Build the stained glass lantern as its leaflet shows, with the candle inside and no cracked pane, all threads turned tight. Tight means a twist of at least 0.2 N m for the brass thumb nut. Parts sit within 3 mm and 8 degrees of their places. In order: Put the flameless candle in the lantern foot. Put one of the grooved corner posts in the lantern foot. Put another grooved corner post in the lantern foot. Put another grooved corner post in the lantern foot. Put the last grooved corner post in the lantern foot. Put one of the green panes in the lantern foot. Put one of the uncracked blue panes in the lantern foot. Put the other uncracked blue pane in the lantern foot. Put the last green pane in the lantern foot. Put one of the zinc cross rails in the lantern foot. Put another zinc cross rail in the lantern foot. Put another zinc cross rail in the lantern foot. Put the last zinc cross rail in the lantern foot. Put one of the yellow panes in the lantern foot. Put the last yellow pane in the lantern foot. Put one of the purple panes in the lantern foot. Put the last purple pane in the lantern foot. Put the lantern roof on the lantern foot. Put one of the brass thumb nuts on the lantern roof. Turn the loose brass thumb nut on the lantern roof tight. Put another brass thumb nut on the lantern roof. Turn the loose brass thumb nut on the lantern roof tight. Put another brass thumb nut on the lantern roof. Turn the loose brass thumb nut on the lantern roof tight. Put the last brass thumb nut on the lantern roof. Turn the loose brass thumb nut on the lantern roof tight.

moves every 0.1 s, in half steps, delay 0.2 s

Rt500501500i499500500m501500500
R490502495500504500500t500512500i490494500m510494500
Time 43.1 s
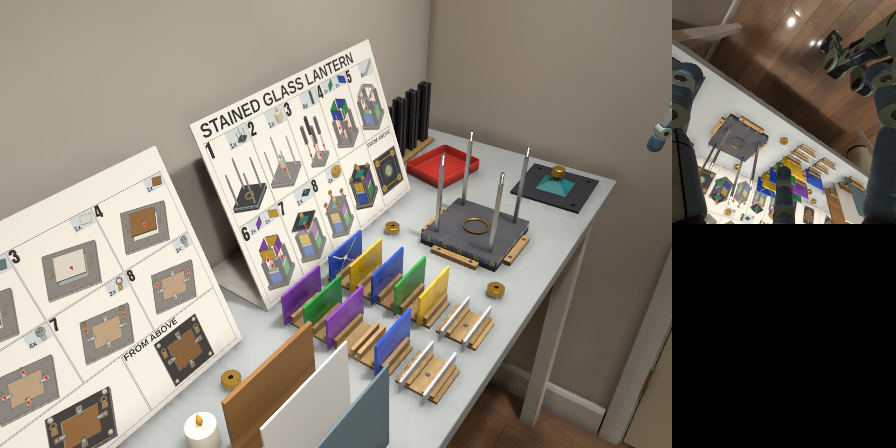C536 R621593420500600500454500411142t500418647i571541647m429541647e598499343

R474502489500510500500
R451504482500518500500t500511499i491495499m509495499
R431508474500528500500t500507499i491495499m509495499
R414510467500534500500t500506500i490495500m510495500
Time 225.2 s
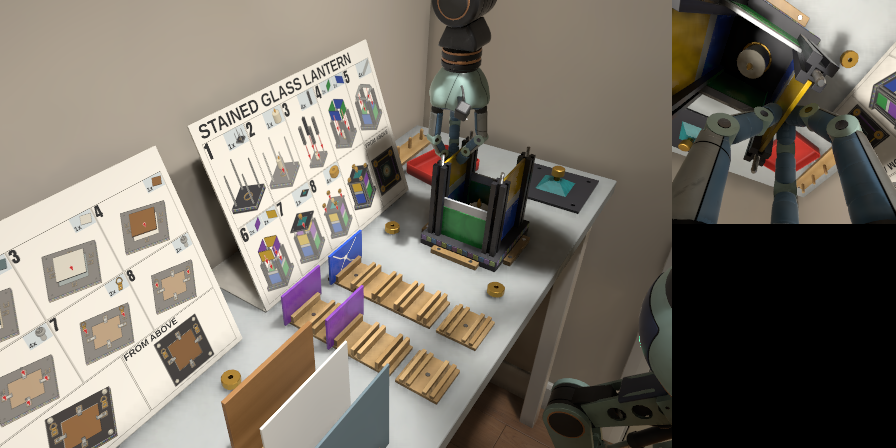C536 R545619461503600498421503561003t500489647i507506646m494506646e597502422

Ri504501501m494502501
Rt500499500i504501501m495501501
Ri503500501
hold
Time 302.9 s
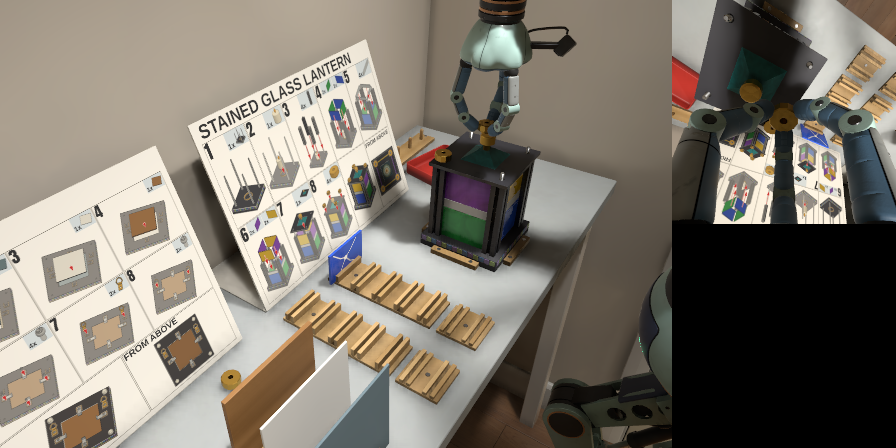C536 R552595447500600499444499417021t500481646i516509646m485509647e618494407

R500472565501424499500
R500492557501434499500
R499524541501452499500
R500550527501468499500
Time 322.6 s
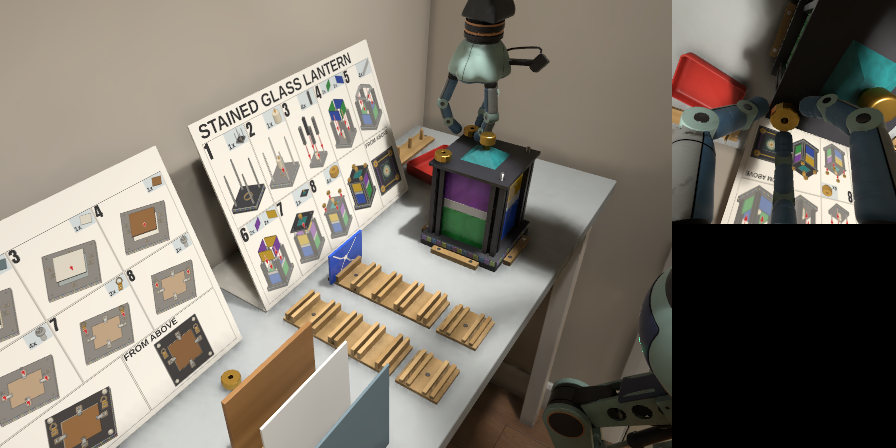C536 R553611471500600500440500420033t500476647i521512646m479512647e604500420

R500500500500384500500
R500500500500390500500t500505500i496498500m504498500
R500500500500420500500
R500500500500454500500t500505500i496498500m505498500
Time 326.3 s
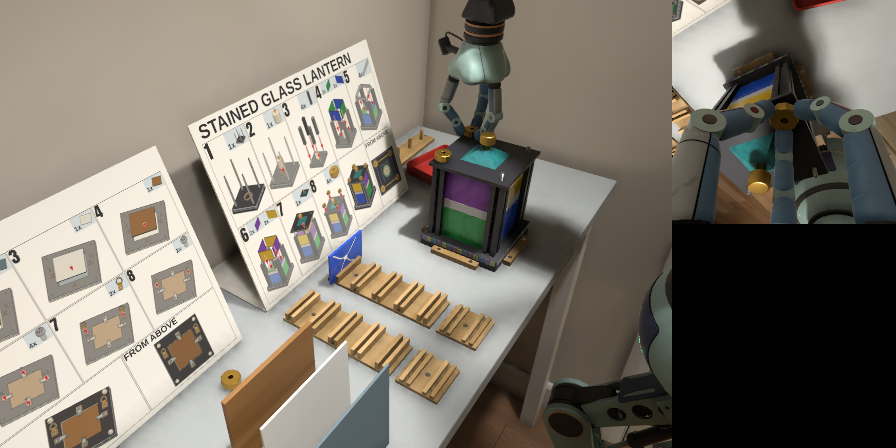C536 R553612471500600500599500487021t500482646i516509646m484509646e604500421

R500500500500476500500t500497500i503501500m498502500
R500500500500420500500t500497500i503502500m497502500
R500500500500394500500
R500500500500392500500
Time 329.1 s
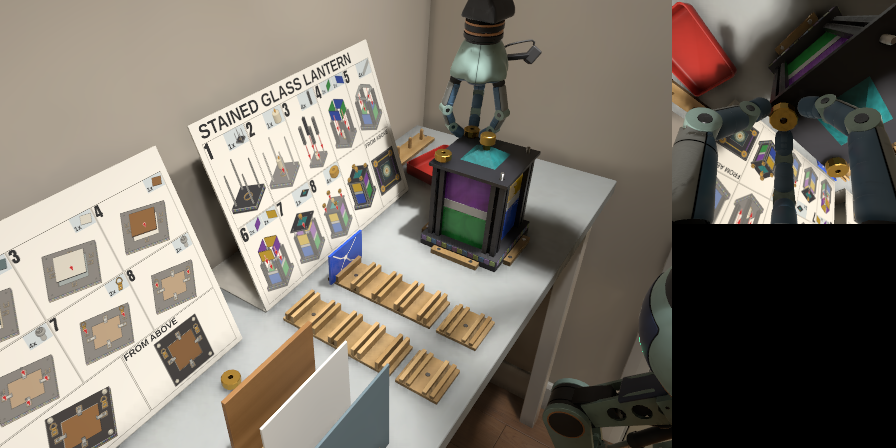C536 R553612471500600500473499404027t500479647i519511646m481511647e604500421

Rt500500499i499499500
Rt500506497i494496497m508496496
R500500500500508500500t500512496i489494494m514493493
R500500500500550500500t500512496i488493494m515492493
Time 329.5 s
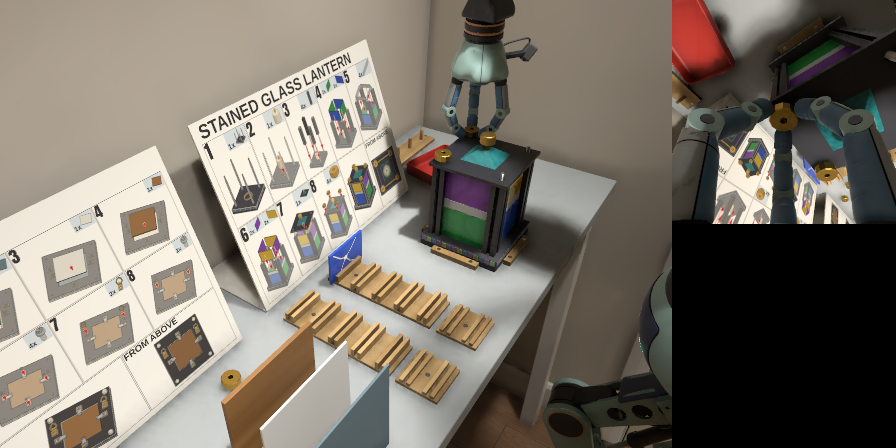C536 R553611471500600500483499402025t500480647i517510647m482510647e604500421

R500500500501592499500
R499500499501610499500t500511495i487494493m513491493
R499500499501616501500t500512494i485493492m515489491
R500500500501616501500t500514494i483493491m516489491
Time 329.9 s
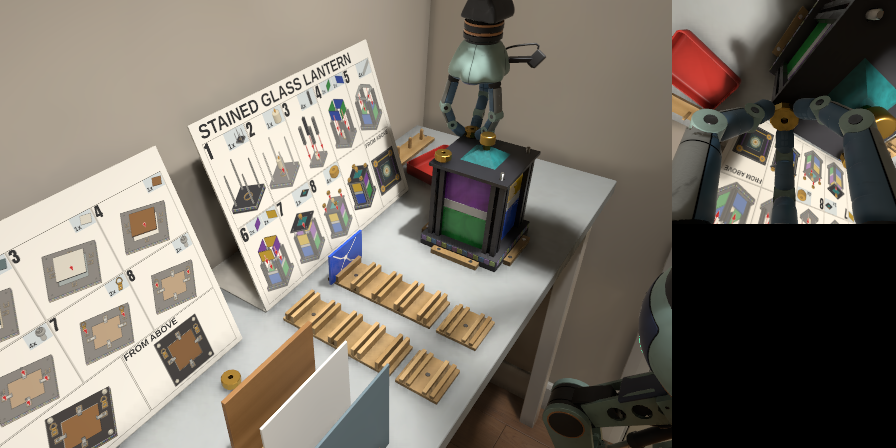C536 R553612471500600500440500420021t500482647i517509646m484510646e604500421

R500500500500616500500t500514493i483492491m516488490
R500500500499616501500
R500500500499614501500
R500500500500614500500
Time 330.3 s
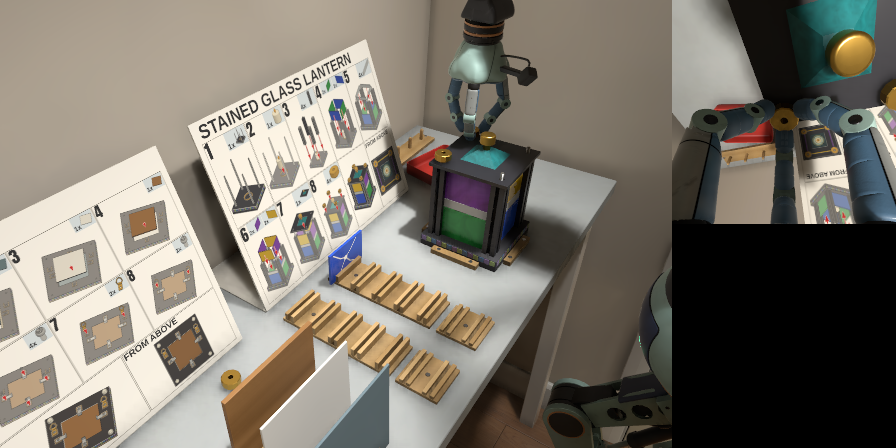C536 R553612471500600500400500496021t500482646i516509646m484510646e604500421

R500500500500616500500
R500500500500616500500
R500500500500616500500
R500500500501614501500
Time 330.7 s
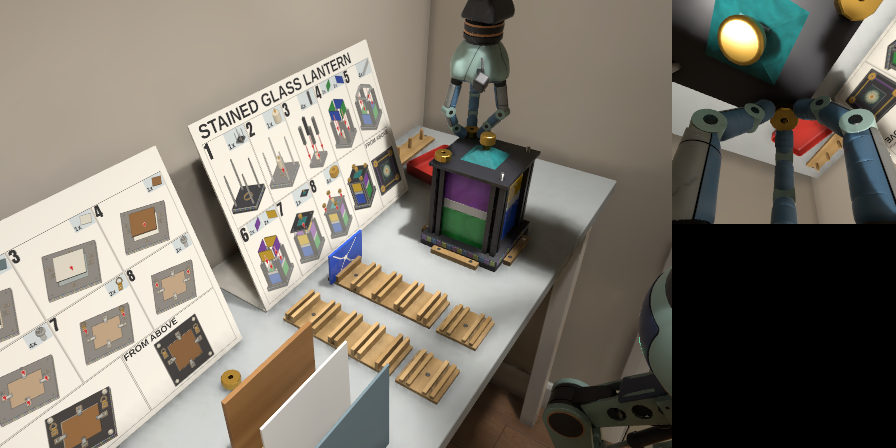C536 R553612471500600500433500574021t500482646i516509646m484510646e604500421

R500500500501616501500i482493490m516487490
R500500500500618500500
R500500500500612500500
R500500500500592500500
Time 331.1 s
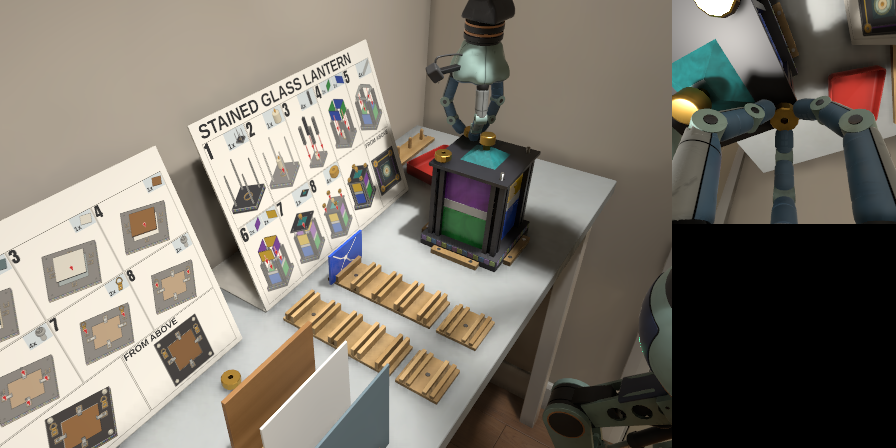C536 R553612471500600500514500599021t500482646i516509646m484509646e604500421

R500500500500574500500
R500500500500560500500t500509496i488496494m510490494
R500500500500550500500m510489494
R500500500500542500500t500510496i486496494m511488493
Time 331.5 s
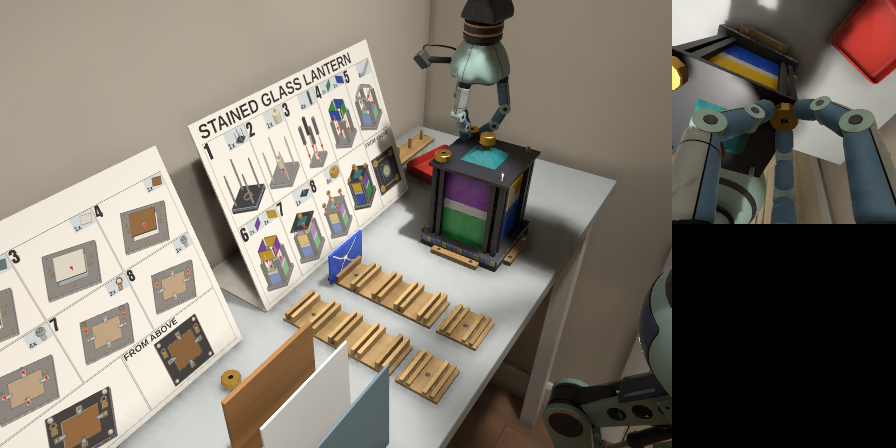C536 R553612471500600500572500570021t500482646i516509646m484510646e603500421

R500500500500536500500t500512495i484495492m512487492
R500500500500522500500t500513494i482494491m514486491
Rt500514493i481494490m515485490
hold
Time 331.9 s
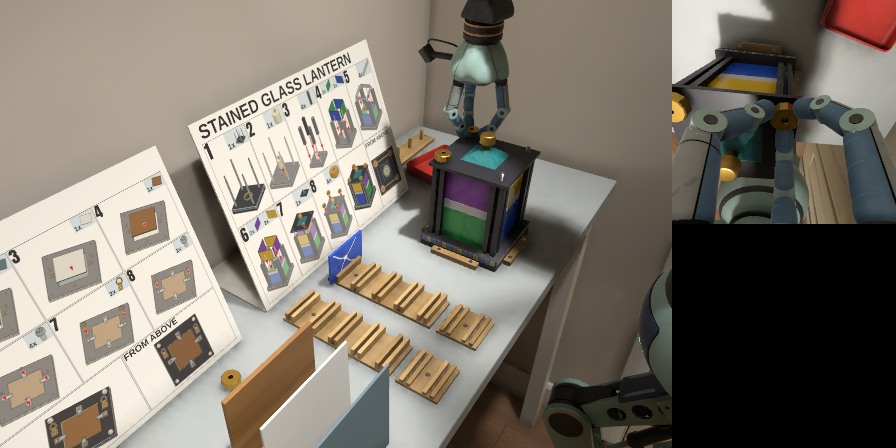C536 R553612471500600500589500546021t500482646i517508646m484510646e603500421

Ri480495490m514485490
R500500500500502500500t500516492i477494488m517483488
R500500500501510501500t500521489i472490483m523480483
R500500500501518501500i471490482m524480481
R500498500500522500500
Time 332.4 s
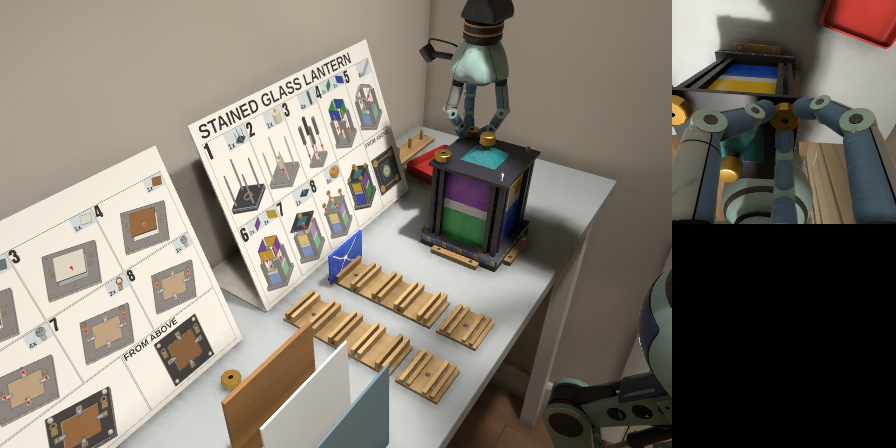C536 R553612471500600500590500544020t500483646i517508646m484509646e603500421

R501498501499522499500t500521488
R501500501500520500500m523479482
R500500500501520499500
R500498500501520499500
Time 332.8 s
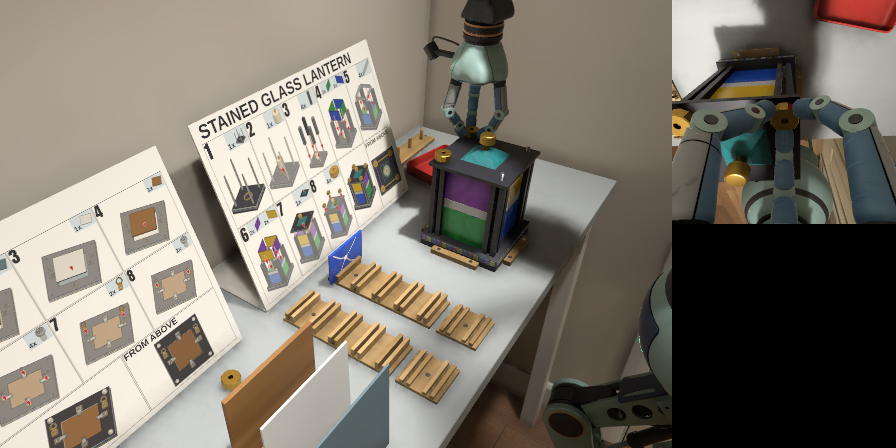C536 R553612471500600499595500530020t500483646i517508645m485509646e603500421

R500498500500520500500
R501498501500518500500
R501498501500518500500i470491482
R500498500500518500500
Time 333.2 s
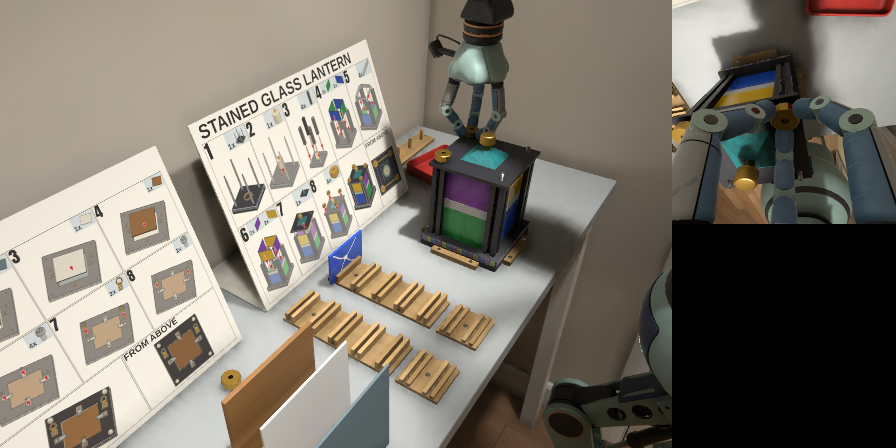C536 R553612471500600500599500516020t500483646i517508645m485509646e603500421

R500498500500516500500
R501498501500516500500
R503498500501516501500
R503498500501516501500i470492482m522478481
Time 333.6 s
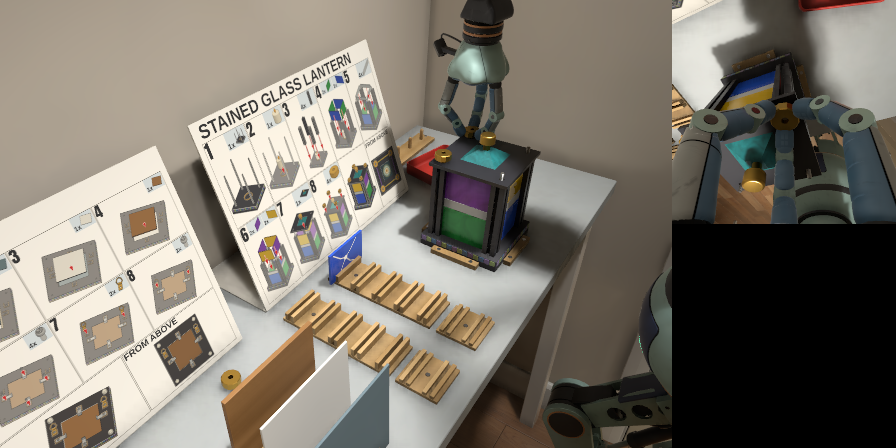C536 R553612471500600500600500505020t500483646i517508645m485510646e603500421

R500498500500514500500
R500498500500514500500
R501498501500514500500
hold
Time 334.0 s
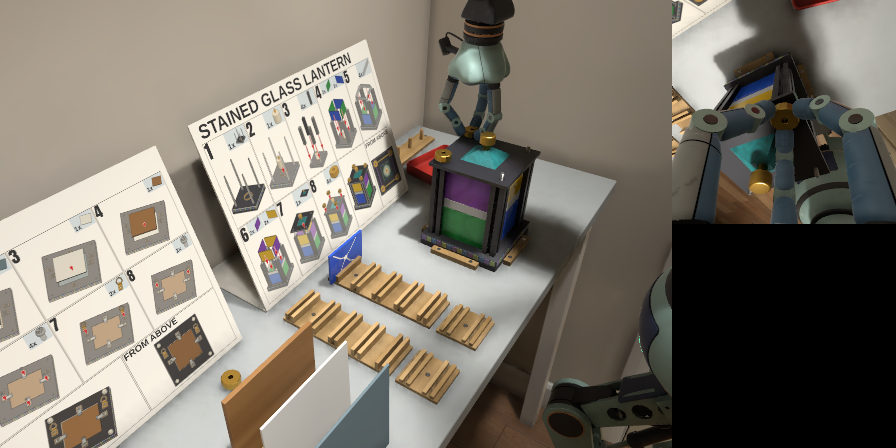C536 R553612471500600500600500495020t500483646i517508645m485510646e604500421

hold
Rt501516492i478491488m519485488
Rt500506498i491498497m506493497
Rt500499500i501501500m499500500
Rt500497500i502502500m497501500
R500500500t500495499i504503499m496502499
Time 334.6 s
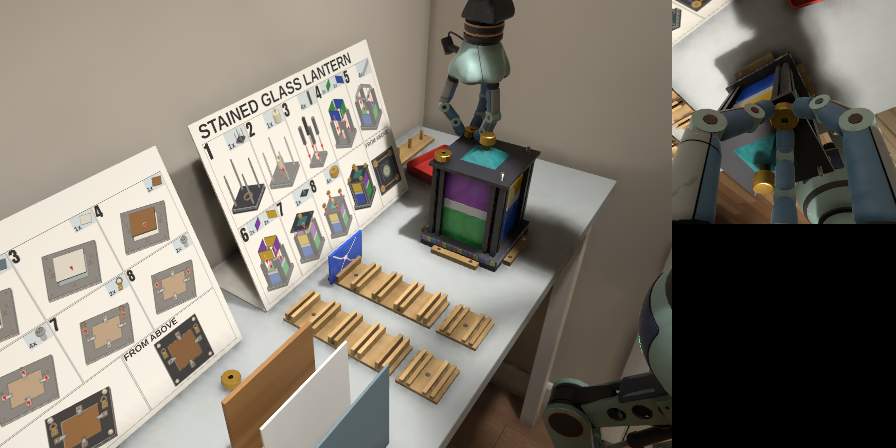C536 R553612471500600500600500491021t500482647i517507646m485510647e604500421

Rt500493499i506505500m494503499
Rt500494500i504504501m494502500
Rt500497501m496501501
hold
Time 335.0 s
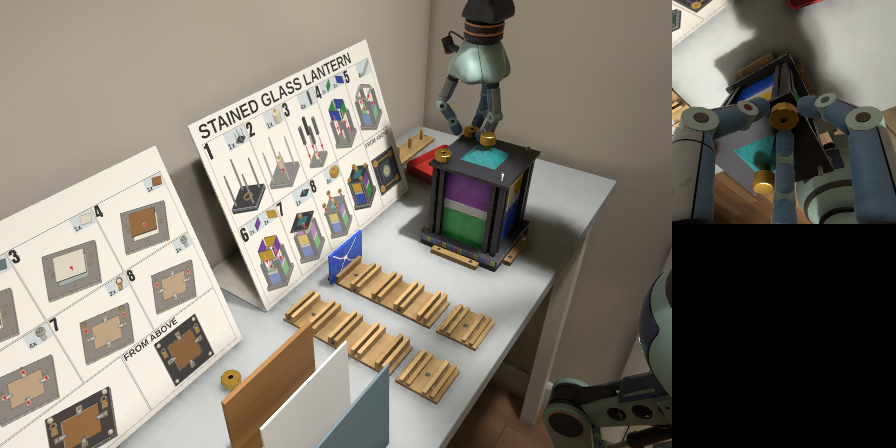C536 R553612471500600500600500490033t500475646i522511646m480513646e604500421

hold
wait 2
R500482500t500499500i500501500
R500464500
R500448500
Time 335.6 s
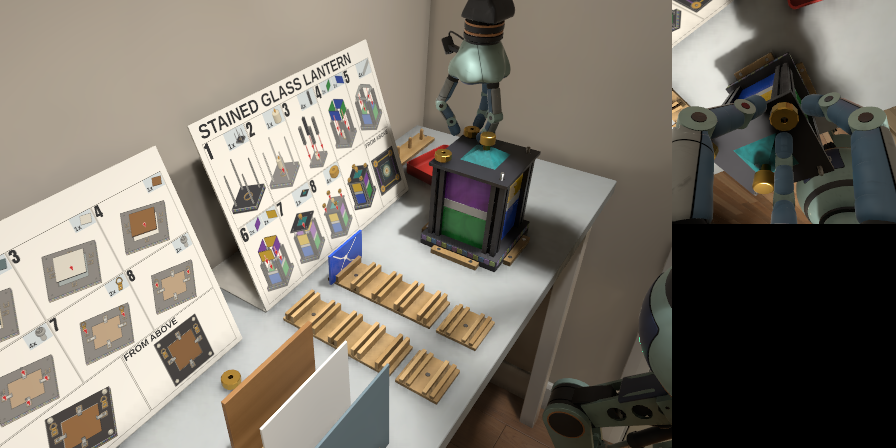C536 R553611471500600500599500490037t500474647i523513647m477513647e604500421

R497438497
R492446485500498500500
R487468471
R477492451499494499500
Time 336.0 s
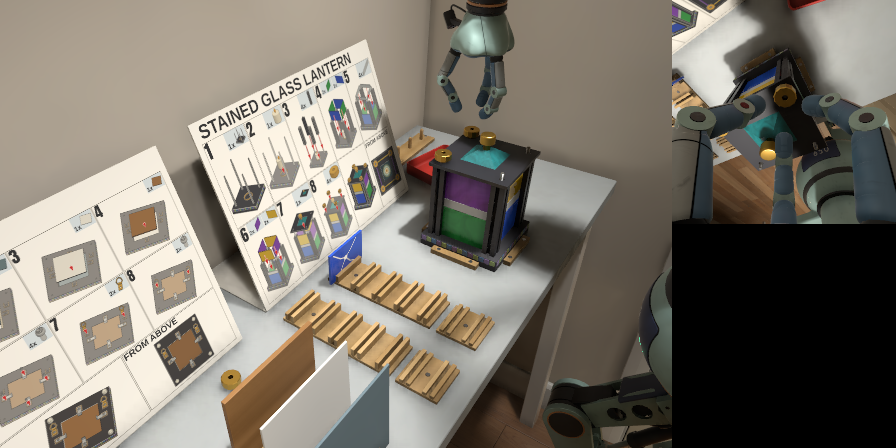C536 R552599470499600500600501490038t500473647i523514647m477513647e608498417

R468510432499492499500
R461520422500490500500
R458524414500490500500
R455528411499488501500
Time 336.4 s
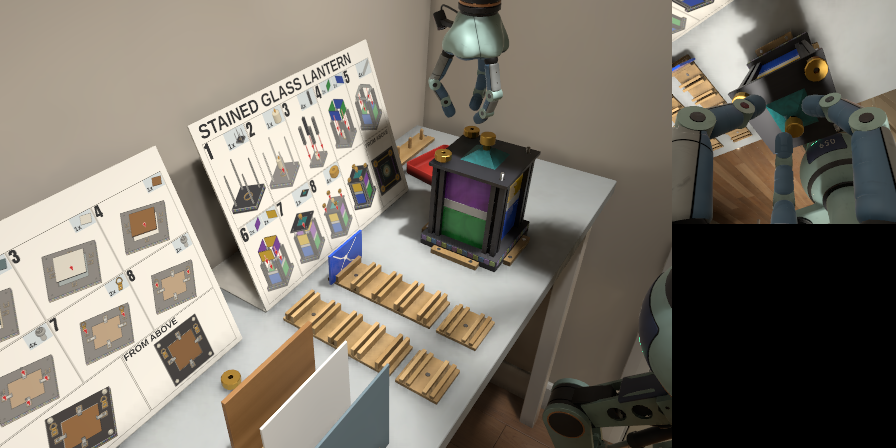C536 R547599458500600500600500495038t500473647i523514647m477513647e610497413

R452532414499486501500
R448534418499486501500
R444536424499484501500
R440540428499482501500
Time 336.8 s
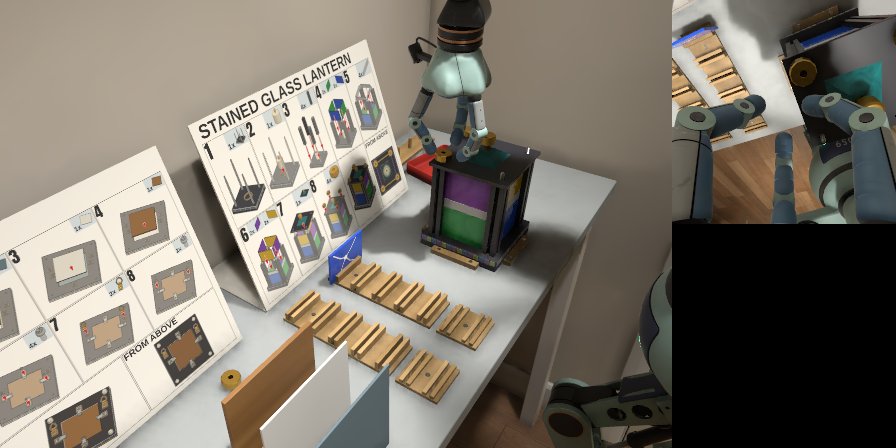C536 R537605439500600501600500505038t500473647i523514647m477513647e607497412

R438544432499482501500
R435548434499480501500
R432550437499480501500
R431550441499480501500
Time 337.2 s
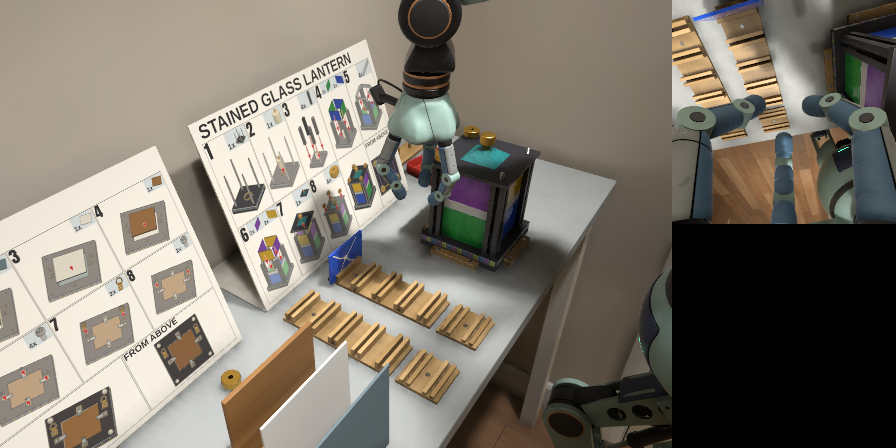C536 R524614423500600501598499518038t500473647i523514647m477513647e596501412

R432550443499478501500
R431550441499478501500
R432550443499480501500
R432550443499478501500
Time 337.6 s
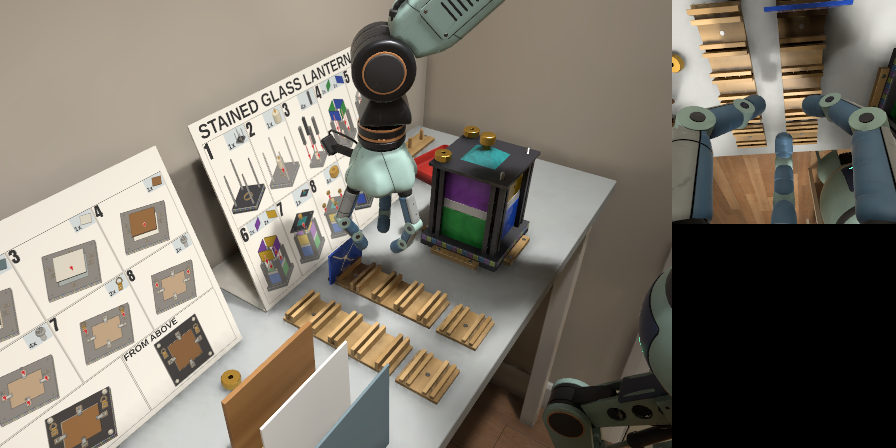C536 R509624410501600501594499533038t500473647i523514647m477513647e580509410

R431552441499478501500
R432550440499480501500
R434550441500480503500
R440544449500480503500
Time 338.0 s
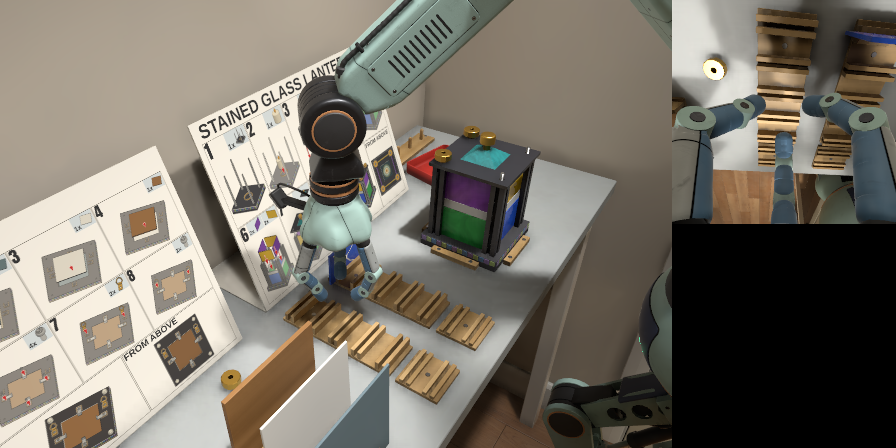C536 R494635397501600500588499548038t500473647i523514647m477513647e565520405

R448538458499484501500
R461530468499488501500
R474520480500492503500
R488510489
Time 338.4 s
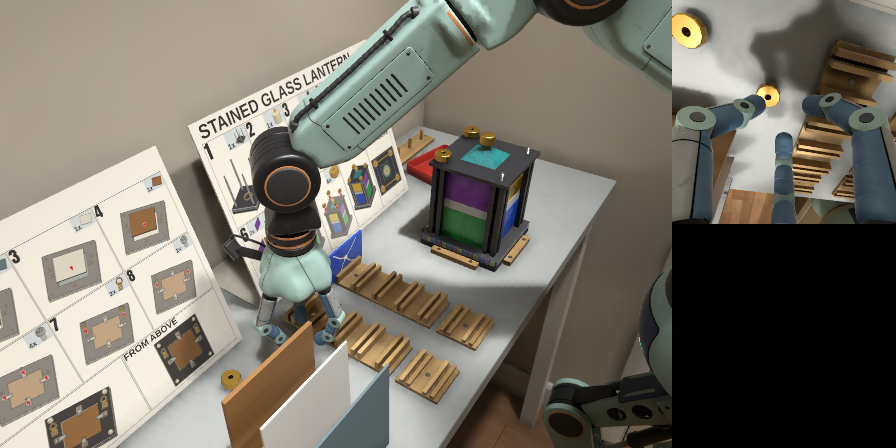C536 R482644386501600500581499559038t500473647i523514647m477513647e554534398

hold
hold
hold
R500504500500508500500
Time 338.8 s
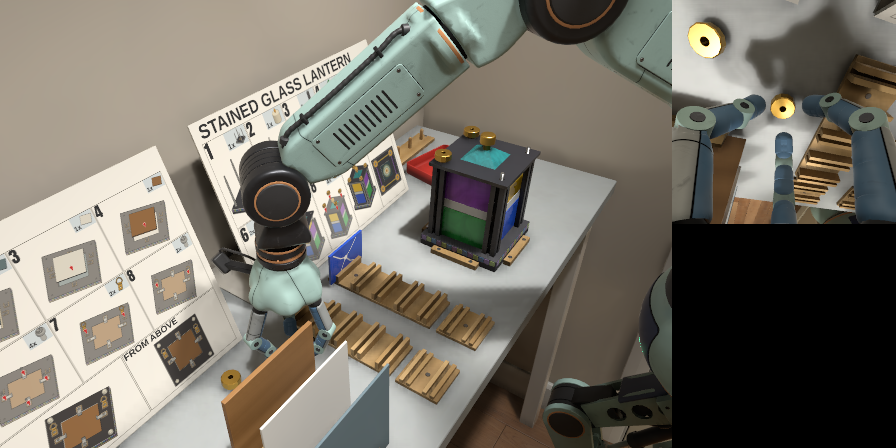C536 R480646384500600501579500561038t500473647i523514647m477513647e552537397

R501510499500516500500
R501516499500518500500
R501518499500516500500
R501520499
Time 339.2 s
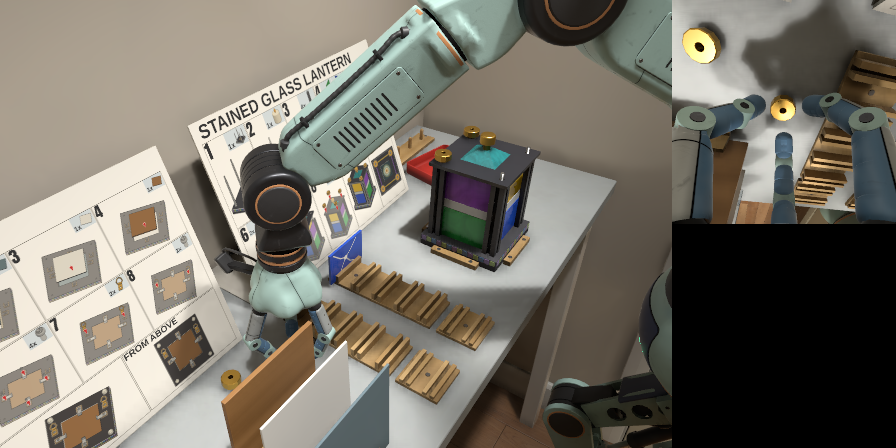C536 R480648384500600500583500555038t500473647i523514647m477513647e551538397

R501520499
R500514500
hold
hold
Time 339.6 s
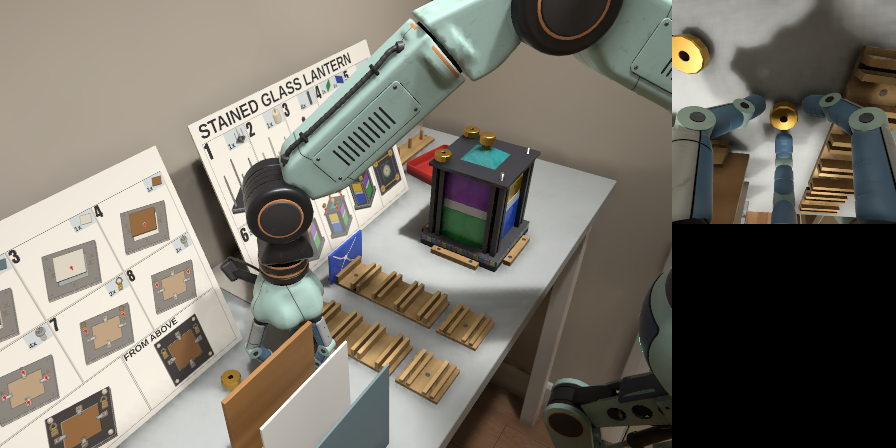C536 R480652383500600500586500551038t500473647i523514647m477513647e550540396

Rt500506500i496497500m505497500
hold
Rt500506500i496497500m505497500
Rt500506500i495497500m505497500
Rt500506500i495497500m505497500
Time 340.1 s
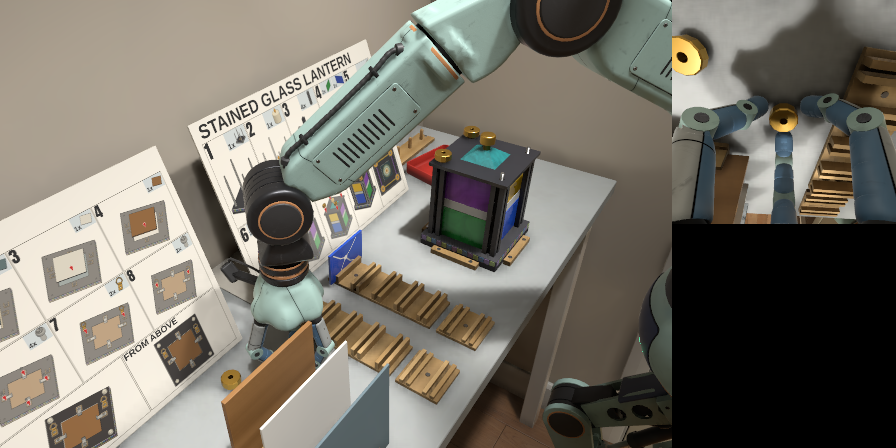C536 R480652383500600500586500551031t500477647i521512647m480512647e550540396

Rt500503500m505497500
Rt500502499i498499499m503498499
Rt500507496i492496496m509495495
Rt500512494i486492492m515491491
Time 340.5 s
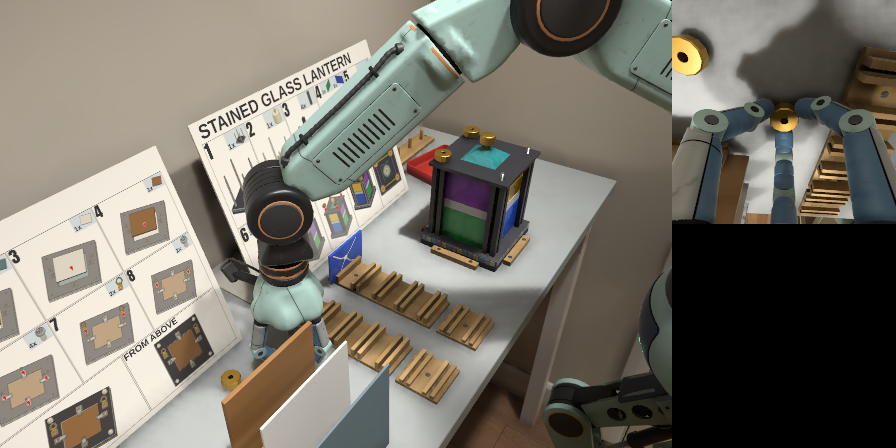C536 R480652383500600500586500551023t500481648i517510647m483510648e550540396

Rt500515493i483490490m518489489
hold
Ri484491491
hold
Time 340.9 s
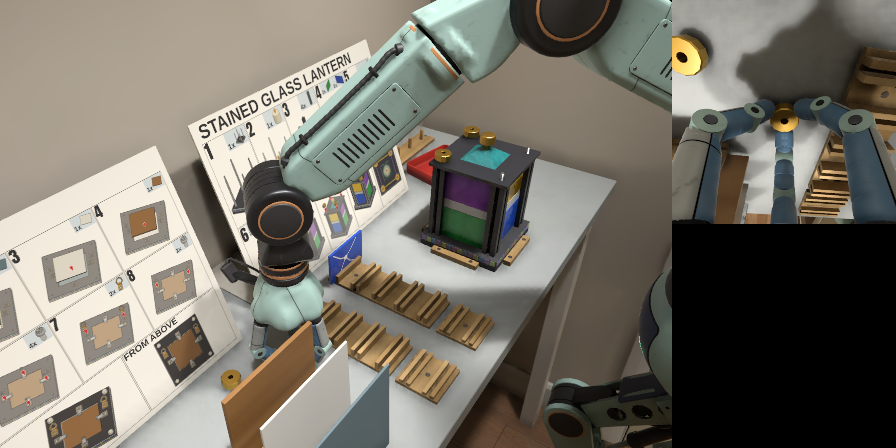C536 R480652383500600500586500551021t500482647i516509646m484509647e550540396

hold
R500482500
R501466501500498500500
R511464506500486500500
R523470514499470499500
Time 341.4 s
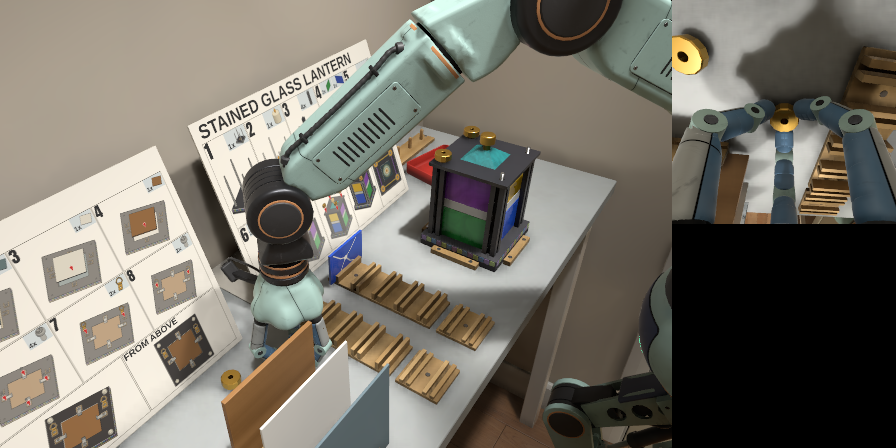C536 R480651384500600500586500551021t500482646i516509646m484509647e550539397

R536472524499450499500
R545470532500432500500
R555466537500422500500
R559464538500416500500
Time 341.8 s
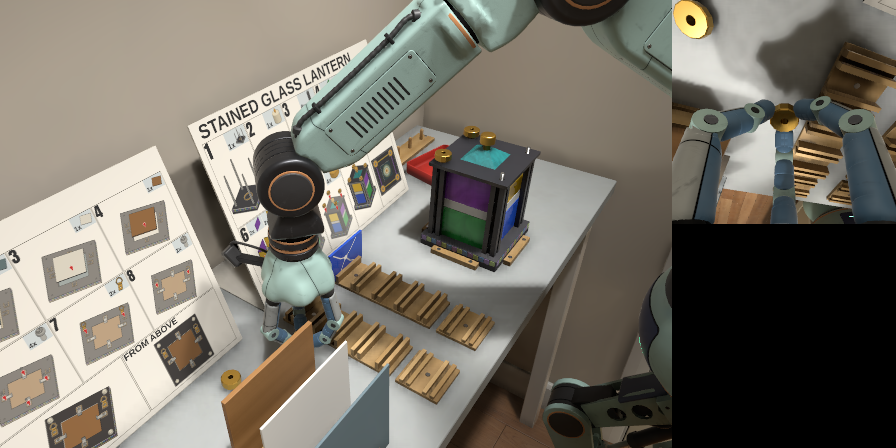C536 R485644386500600500573500569021t500482646i516509646m484509647e555532399

R560464540499414499500
R560464540500414497500
R560464540501412499500
R560464540501414499500
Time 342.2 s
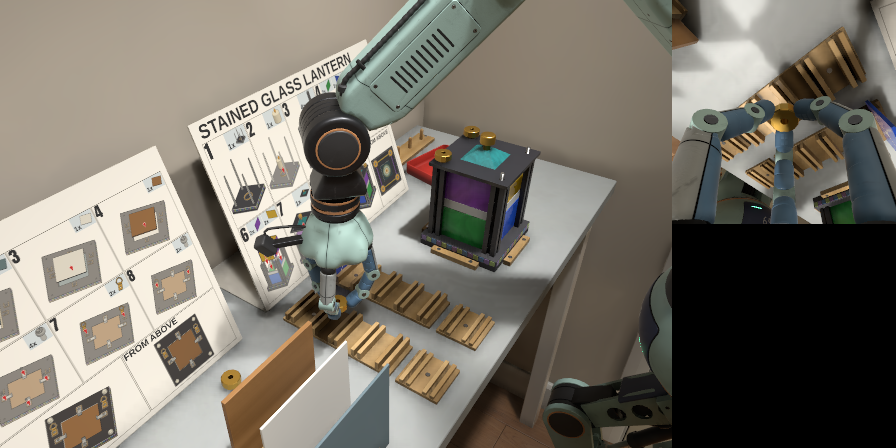C536 R497636395499600500519501598021t500482646i516509646m484509647e565520404

R560462540500412497500
R560464540500412497500
R559464538501414499500
R560464540501414499500
